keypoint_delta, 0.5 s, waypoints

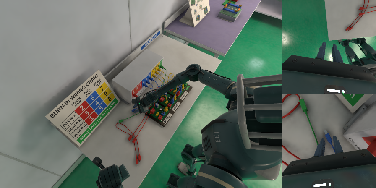R -34 1032 576, -50 86 10, -31 -28 91, 27. L -100 762 85, -5 100 7, 82 0 57, 22. Base. Camera 1055, 1 82 57, 100 -1 0

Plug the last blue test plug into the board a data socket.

R500503501492491523508507474 L500500500
